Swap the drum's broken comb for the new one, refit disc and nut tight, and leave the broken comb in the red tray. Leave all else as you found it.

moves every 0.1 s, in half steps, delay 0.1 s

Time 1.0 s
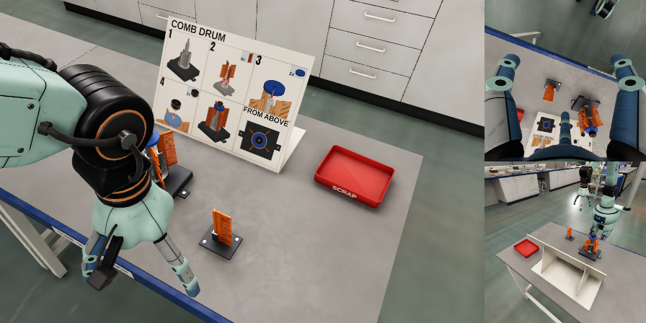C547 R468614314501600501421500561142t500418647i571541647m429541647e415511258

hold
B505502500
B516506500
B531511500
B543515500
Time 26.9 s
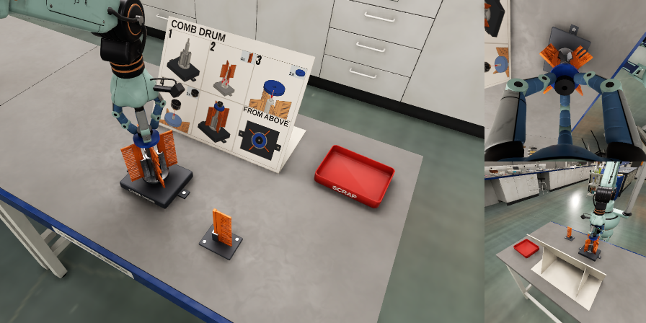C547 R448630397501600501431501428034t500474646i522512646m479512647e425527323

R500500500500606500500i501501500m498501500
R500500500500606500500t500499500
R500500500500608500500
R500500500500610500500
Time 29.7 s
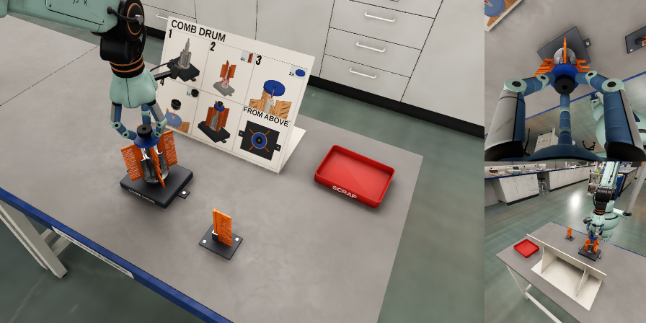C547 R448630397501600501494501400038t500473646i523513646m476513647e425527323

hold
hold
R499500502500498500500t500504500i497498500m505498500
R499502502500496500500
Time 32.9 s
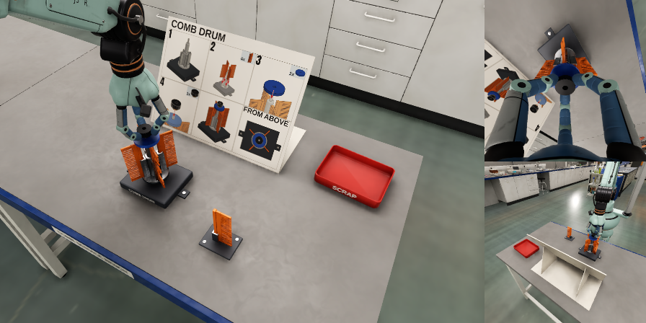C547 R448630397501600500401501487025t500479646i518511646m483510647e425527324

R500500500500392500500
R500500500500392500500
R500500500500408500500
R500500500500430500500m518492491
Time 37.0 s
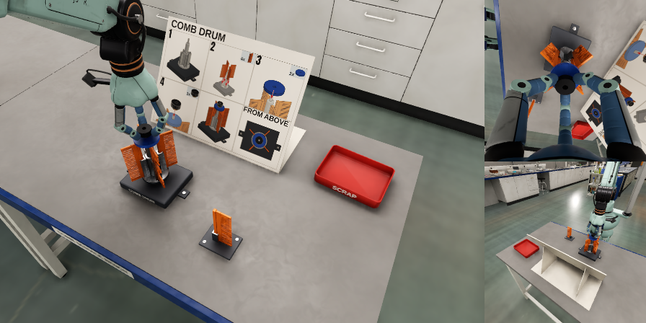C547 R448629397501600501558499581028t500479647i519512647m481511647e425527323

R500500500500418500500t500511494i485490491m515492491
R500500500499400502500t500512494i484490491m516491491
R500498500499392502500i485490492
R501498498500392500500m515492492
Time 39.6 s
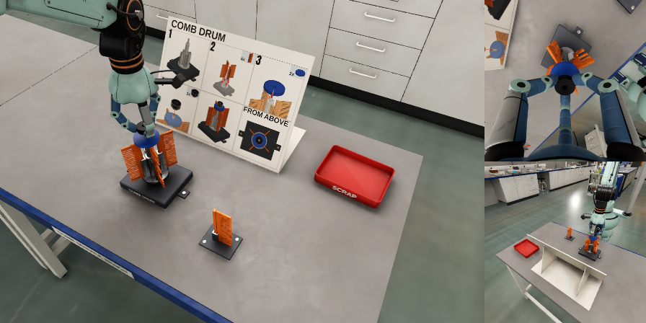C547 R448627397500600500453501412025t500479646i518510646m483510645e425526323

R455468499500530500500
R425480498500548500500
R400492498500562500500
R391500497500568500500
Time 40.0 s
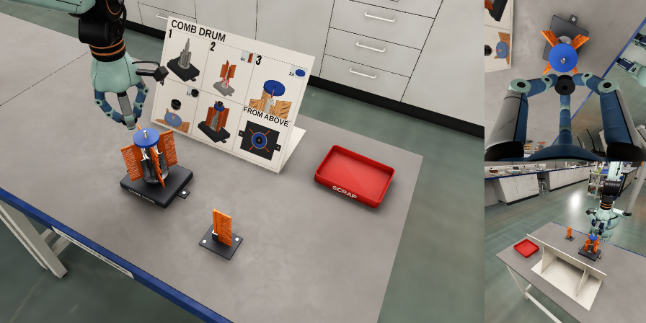C547 R439621397501600501435501424025t500479646i518510646m483510645e421523320

R390500499500570500500
R391508497500570500500
R397522496499568502500
R415550498501556503500
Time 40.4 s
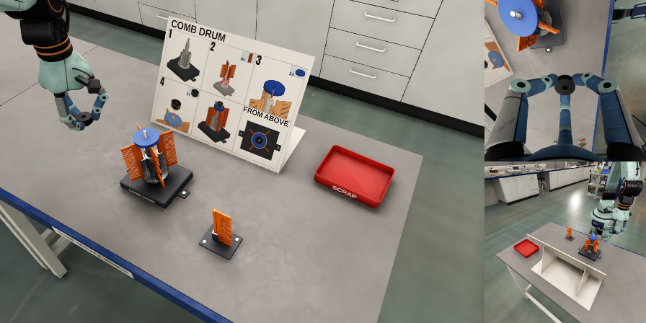C547 R415622397501600501406502466025t500479646i518510646m483510645e412521319

R438578499501542503500
R464596500500524500500
R487604498500510500500
R497610498
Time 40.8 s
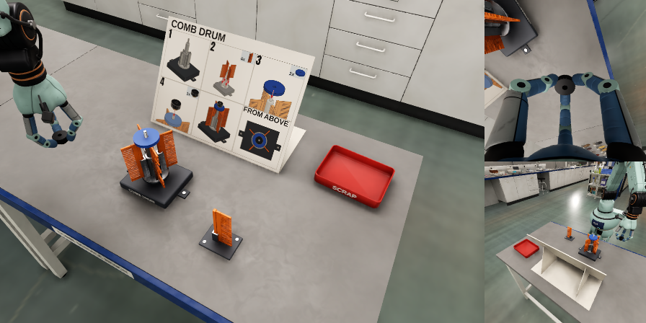C547 R401637397501600500400501497025t500479646i518510646m483510645e407525325

R501606498
R500596500
R500582500
R501558498
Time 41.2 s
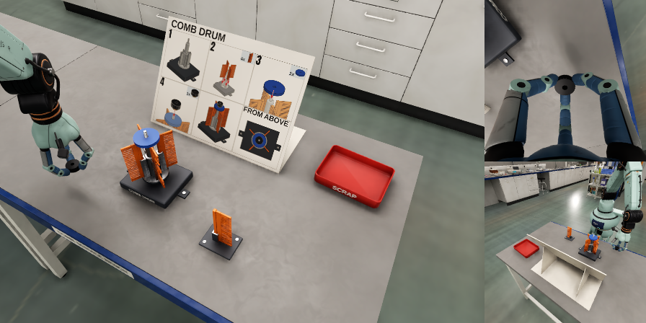C547 R400660396501600500400501499025t500479646i518510646m483510645e407535336

R501536498
R500524500
R500518500m512491494
R500510500
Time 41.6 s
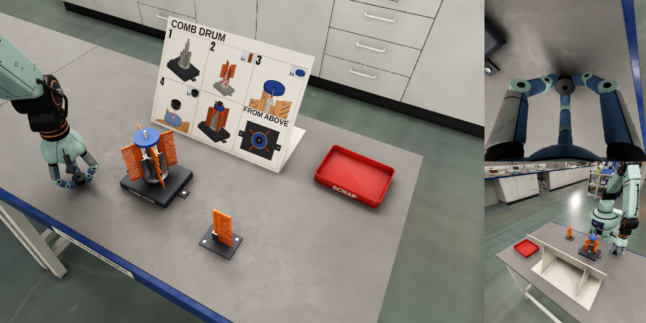C547 R400670396500600501400500499025t500479646i518510646m483510645e406541341

hold
hold
Rt500507497i493495497m507495497
R500498500t500501500i500499500m501500500
Rt500498500i502501500m498501500
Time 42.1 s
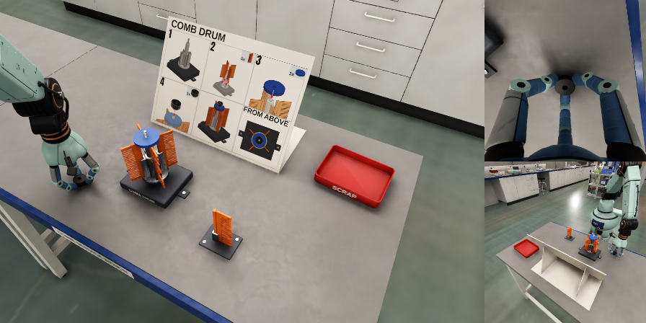C547 R400671396501600501400501499026t500479646i518510646m482510646e406541341

R500496500t500496500i503502500m496502500
R500486500t500489500i509505500m490505500
R500468500t500477500i519511500m481511500
R500442500t500481500i516510500
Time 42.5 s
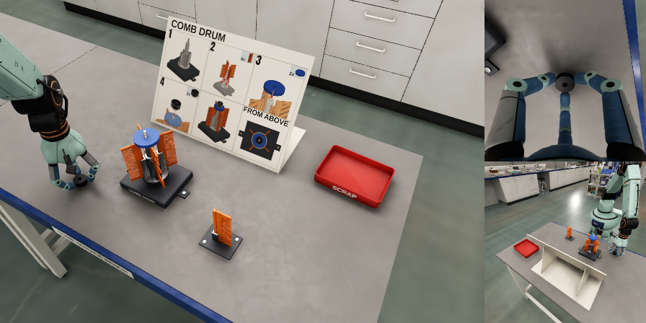C547 R400667396500600501400501499046t500467647i527515646m474515646e406539339

R500418500t500489500i511507500
R500404500m495503500
R500396500
R502396501500502500500
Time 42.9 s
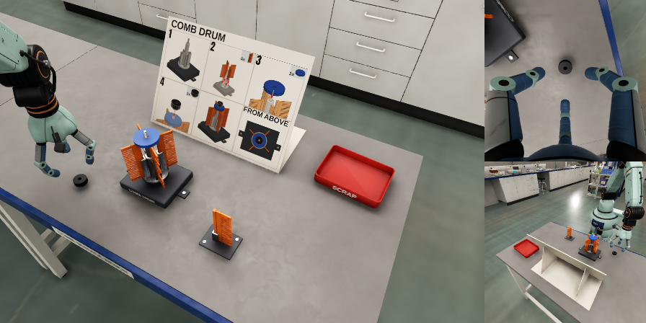C547 R400647396501600501400501499071t500456646i537522646m462522646e407529330

R509394501500508500500
R531404501499524502500
R555418503497542501500
R579446505498560499500
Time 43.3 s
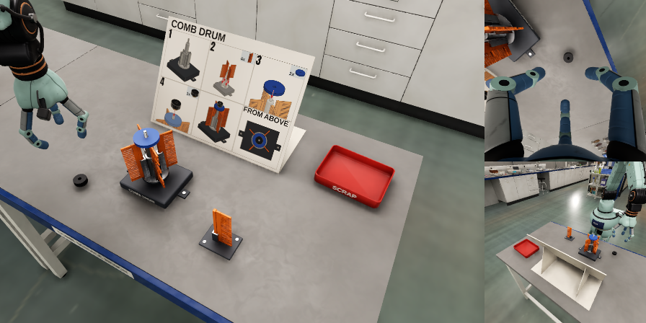C547 R407626396500600501401500516071t500456646i538522646m462522646e410522320

R594472503500574500500
R602490503500580500500
R606498504500584500500
R606500504498582499500
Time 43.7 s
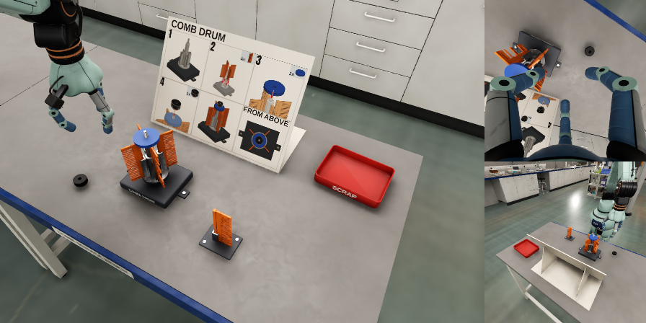C547 R428623397500600501427499569071t500456646i538522646m462522646e417522319

R602504503498578499500
R585518502501566498500
R562534501501550498500
R532542502501526498500
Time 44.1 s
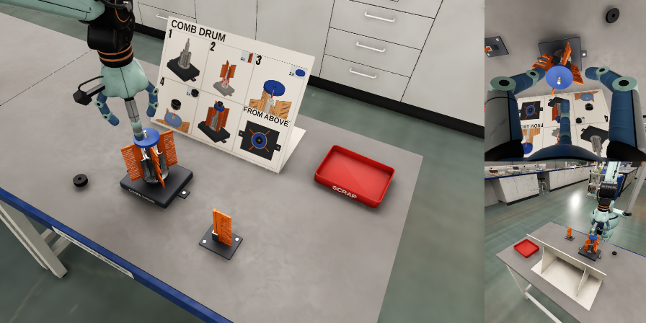C547 R447626397500600501469499595071t500456646i538522646m462522646e424526322

R512546501
R500538500
R498528499500500500500
R498514499
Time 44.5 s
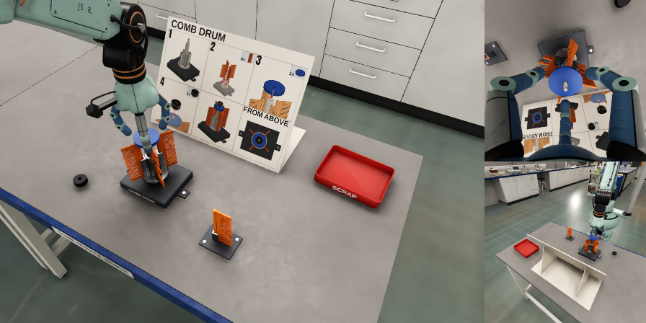C547 R448634397500600501473499596071t500456646i538522646m462522646e426528325

hold
hold
R500500500
Rt500506500i495497500m505497500
Rt500512500i490494500m510494500
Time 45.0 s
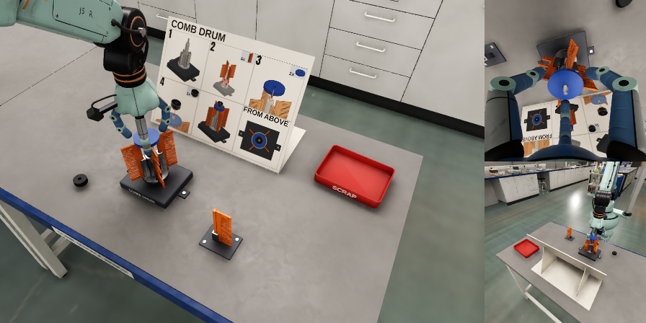C547 R448635397500600501473499596070t500457647i537522646m463521646e426529325

Rt500512500i490494500m510494500
Rt500502500i497498500m503498500
Rt500505498i493496498m507496498
Rt500509497i488493496m512493496
Rt500510497i487493496m513493496
hold
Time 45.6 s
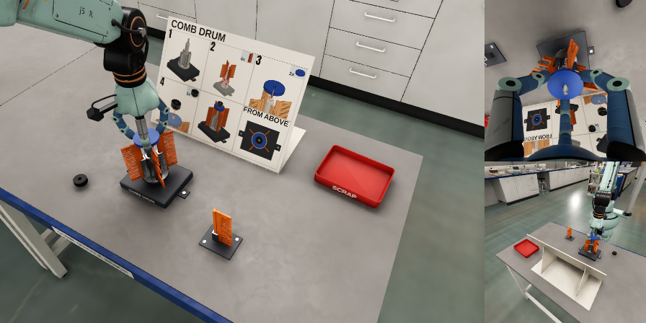C547 R448635397500600501473499596051t500467646i529517646m470517646e426529325

R500498500
R500488500
R500480500
R500474500
R500468500
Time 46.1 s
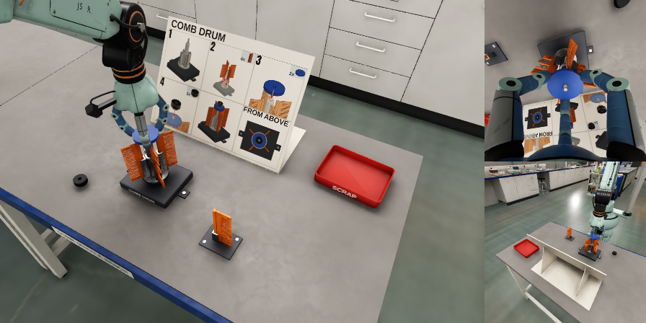C547 R448632397500600501473499596051t500467646i529517646m470517646e426528324

R499460502
R493454500498498499500
R462458499500486500500
R429470498500472500500
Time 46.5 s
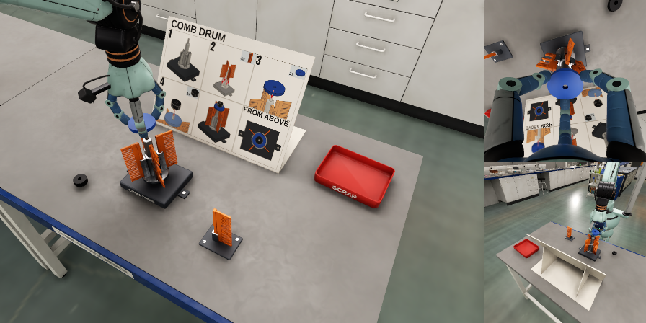C547 R445622397501600501469499595051t500467646i529517646m470517646e423524321

R406482497500464500500
R398494497500464500500
R394500496499462502500
R394504496499460502500
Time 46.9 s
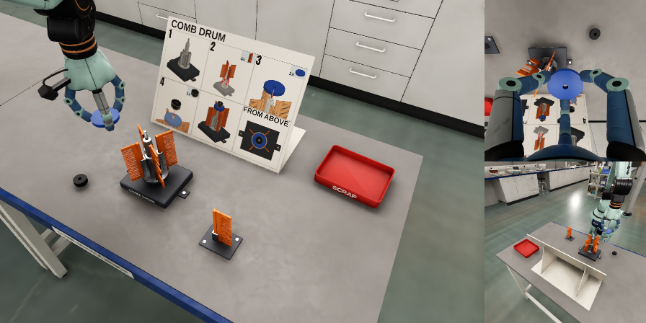C547 R426620397501600501447500585051t500467646i529517646m470517646e417521318

R400512498500462500500
R403526498500464500500
R426554499499474502500
R451582498499482502500
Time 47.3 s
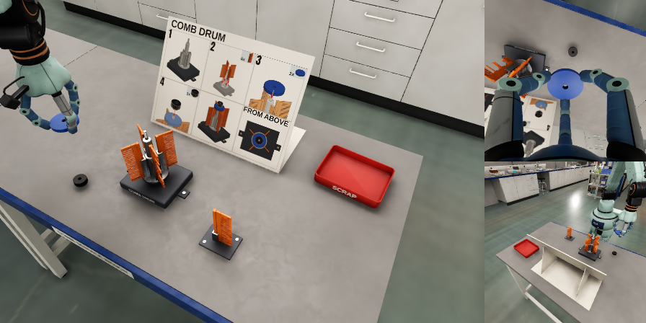C547 R405624396501600501426500567051t500467646i529517646m470517646e409521319

R477598499501490503500
R493604500
R500604500
R501604498
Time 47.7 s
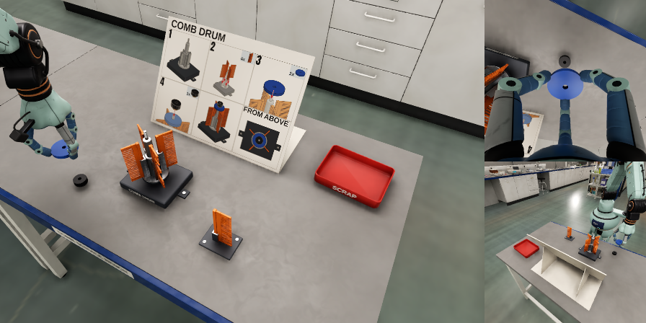C547 R400646396500600500422500562051t500467646i529517646m470517646e407527328

R501590498
R501570498
R500548500
R500530500
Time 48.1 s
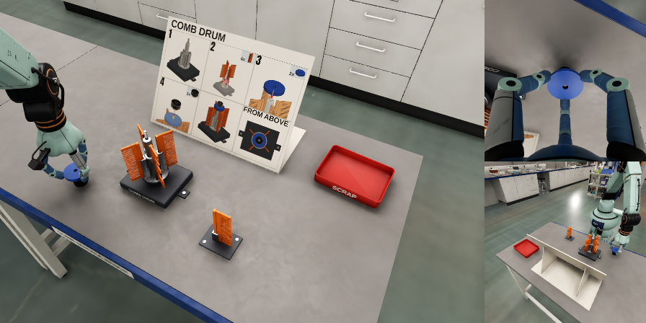C547 R400664396500600500422500563051t500467646i529517646m470517646e407536337

R500520500
R501518498
R500510500
hold
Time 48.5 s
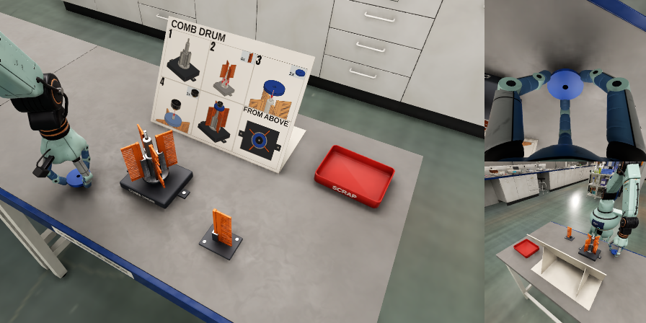C547 R400668396500600501422499563051t500467646i529517646m471517646e407540340

hold
R500502500t500506499i491495498m509495498
R500500500t500502499i497498499m503498499
Rt500499500i501501500m499501500
R500498500t500497500i503502500m497502500
R500486500t500495500i504503500m496503500
R500476500t500493500i506504500m494504500
R500470500i505503500m496503500
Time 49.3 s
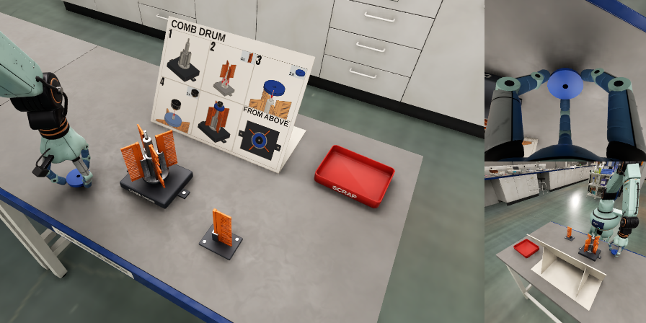C547 R400666396500600501422499563059t500463646i532519646m467519646e407538338

R500472500
R500482500
hold
hold
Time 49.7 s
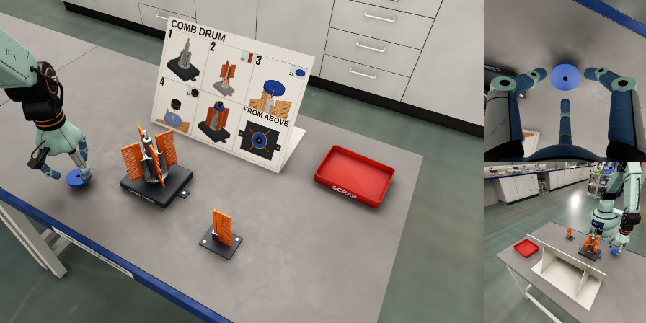C547 R400661396500600501422499563068t500458646i536521646m464521646e407536336

hold
R500486500t500511501i490494501m510494501
R500468500
R500440500t500511500i490494500m510494500
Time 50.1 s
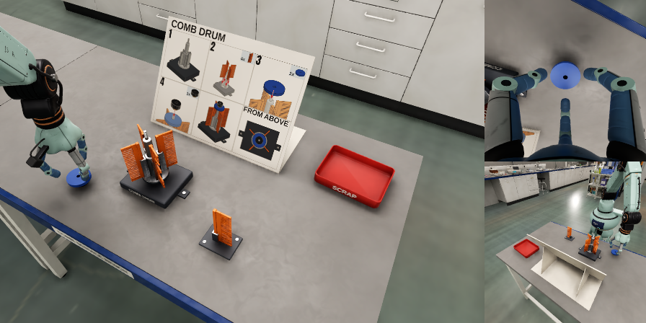C547 R400659396500600501422499563059t500463647i533519647m467519647e407535336

R500418500t500513500i489493500m511493500
R500402500t500513500i489493500m511493500
R504396501498504499500t500506500i494497500m505497500
R521402497498522499500t500504498i493496497m507496497
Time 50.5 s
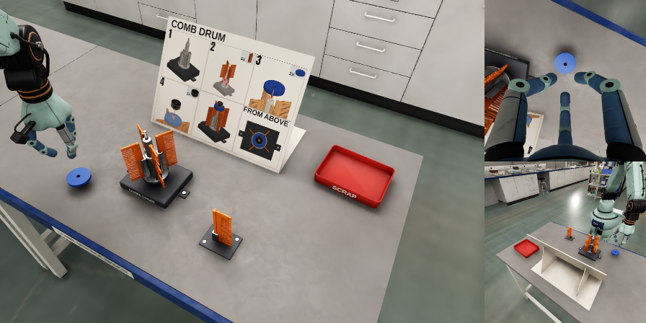C547 R401638396500600501423499564027t500479647i519511647m481511647e407525325

R539412495500542500500t500503500i496498500m504498500
R564434490500566500500t500505499i495497498m505497498
R584458489500584500500t500507498i492495497m508495497
R593482488498592499500t500499500i501500500m499500500
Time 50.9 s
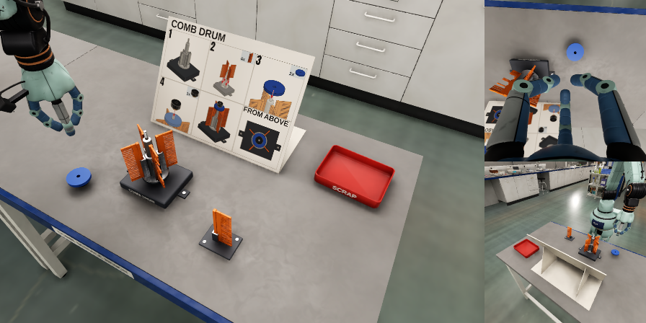C547 R411624394500600501452499588019t500482646i515509646m485509646e410520318

R595494487498596499500t500501499i498499499m503499499
R594500486500596500500t500497502i504502503m496502503
R594500486500596500500
R594500486500594500500
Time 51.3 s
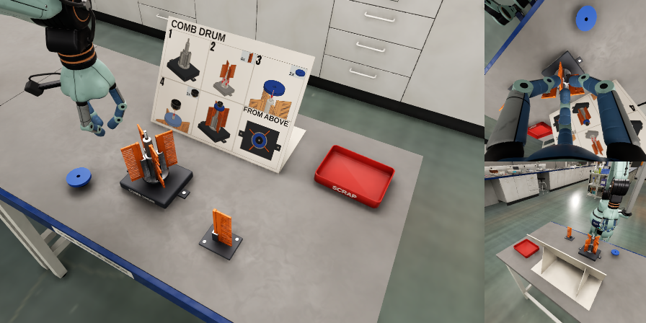C547 R432622391500600501522499598017t500483646i514508646m486508646e417519315

R593504488498594499500m499501500
R585514487499588497500
R573526489501574498500
R542542495501544498500
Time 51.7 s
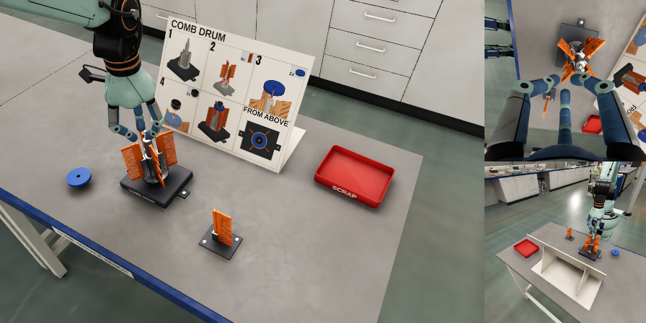C547 R453625388500600501581499558020t500482647i516509647m485509646e426522316

R517556497498518499500
R502550501
R498540499
R498530499
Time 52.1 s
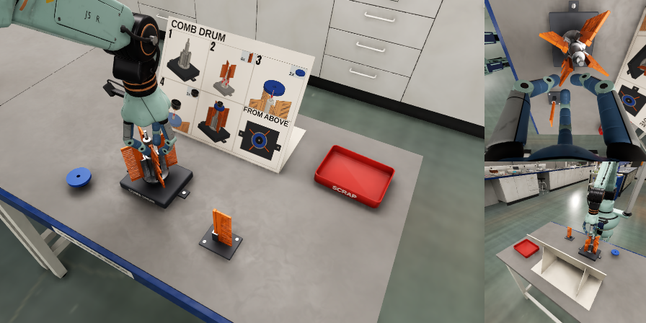C547 R455635388500600500586500551020t500482647i516509647m484509646e428525320

R500526500
R500514500
R500504500
hold
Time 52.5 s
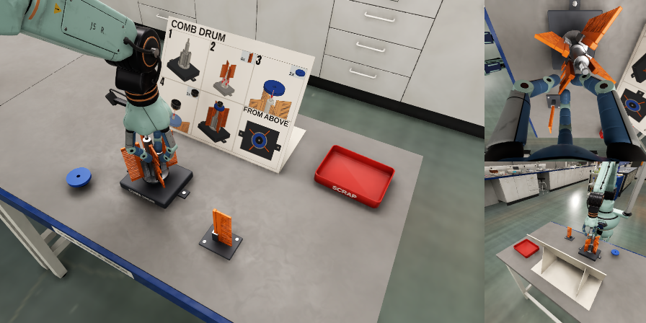C547 R455639388501600500586499551020t500482647i516509647m484509646e429527322

hold
Rt500505500i494497499m504498500
hold
Rt500506500m504498500
Rt500506500i495498500m504497500
Rt500505500i496498500m504497500
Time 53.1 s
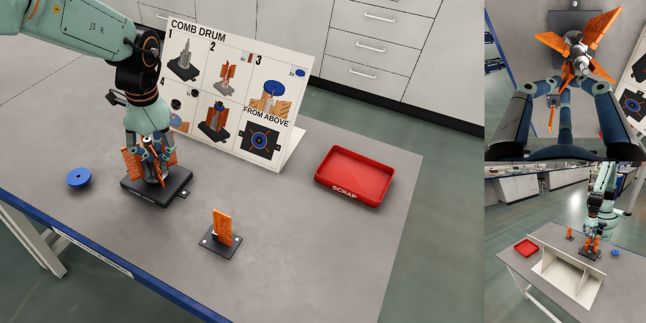C547 R455639388501600500586499551010t500487647i511506646m488507646e429527321

Rt500501500m504497500
Ri501500499m505497499
Rm506497499
Ri502500500m503498500
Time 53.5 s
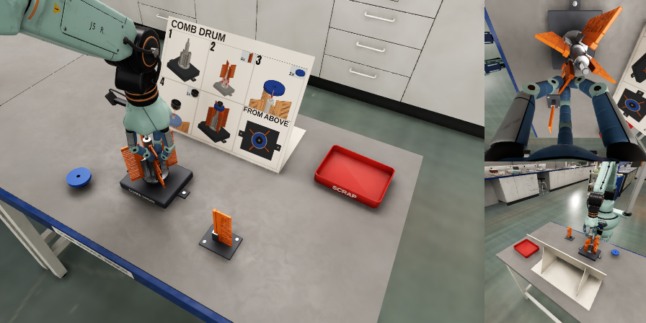C547 R455639388501600500586499551006t500488648i509506647m491506647e429527321

Rt500509496i492494496m507495496
Rt500515492i484490491m513491490
Rt500519489i479488486m518488485
R500492500i483489488m517488486
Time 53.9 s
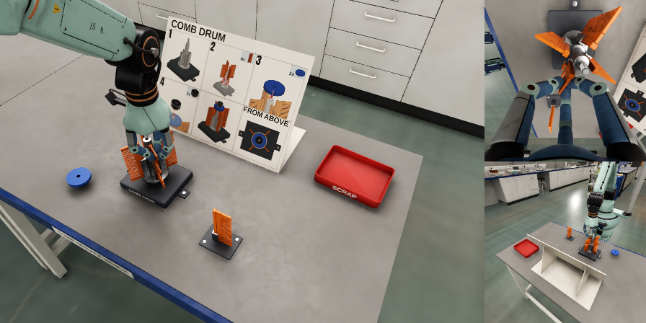C547 R455639388501600500586499551002t500489647i507505645m494505647e429527321

R500480500i484489489
R500464500t500516491m516487487
R500452500
R499446502i483489488m518489487
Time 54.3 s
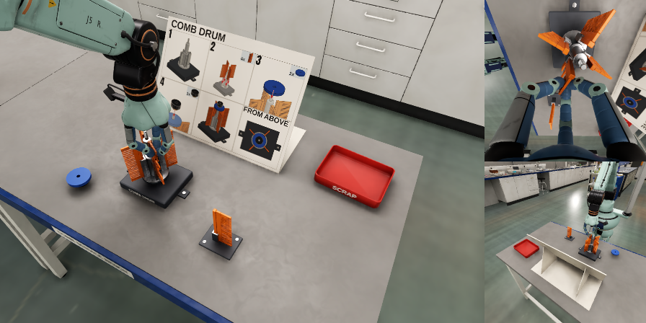C547 R455633388501600500586499551000t500490646i506505645m494504646e428524319

R499444502
R500440500
R502428501
R504418501500498500500
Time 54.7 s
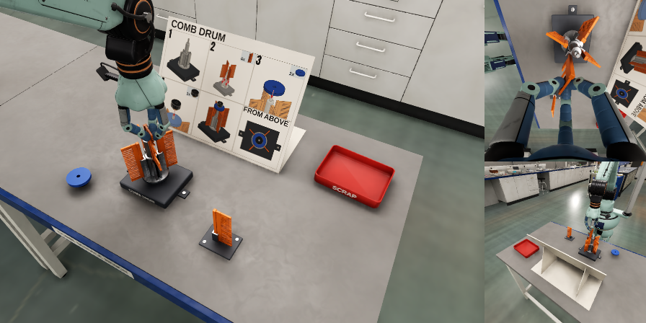C547 R455620388501600500586499551000t500490646i506505645m495505646e426520314

R511406502501496498500
R535422505502488494500
R570458506504476486500
R594492510505466482500
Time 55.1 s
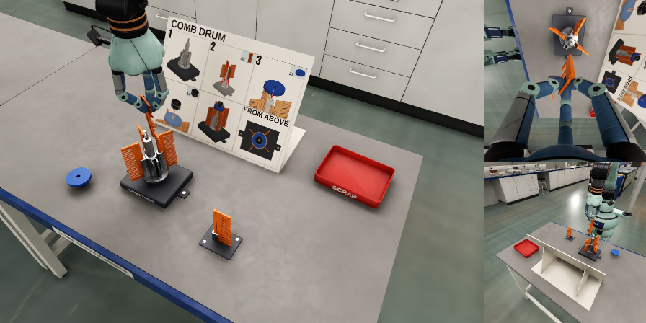C547 R461603388504600502582495557000t500490646i506505645m495505646e426518310

R601510510503464481500
R603518511503464478500
R603518511501462477500
R603518511500462476500
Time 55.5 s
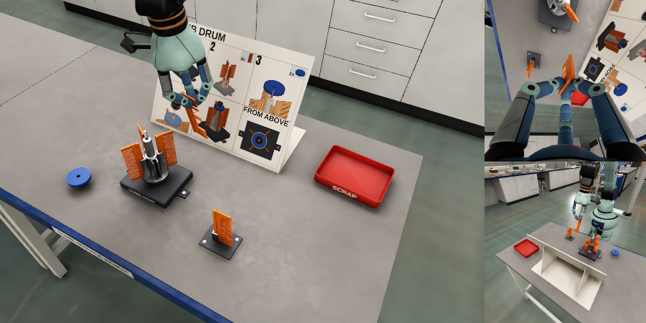C547 R483605391518598507562483577000t500490646i506505645m495505646e432522313

R606520511500462476500
R603518511500464476500
R604520510498464474500
R603520511496464473500
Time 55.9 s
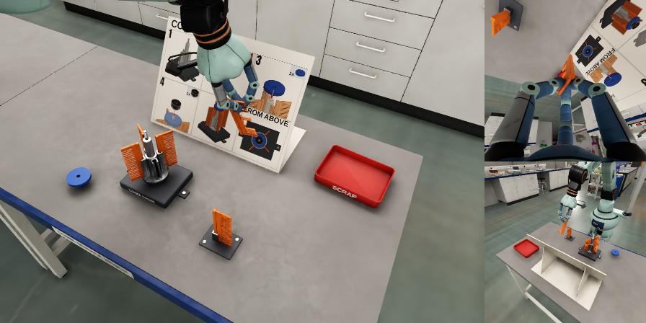C547 R503608393530595512539477589000t500490646i506505645m495505646e437526316

R603520511495464472500
R603520511495466472500
R603520511493468471500
R603524511492468473500
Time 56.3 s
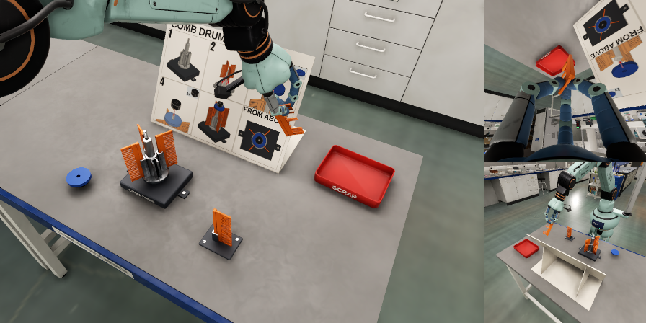C547 R529612395545587518506477597000t500490646i506505645m495505646e448535320

R597532510492470473500
R590542510492472473500
R583552510491476474500
R574560509490478479500
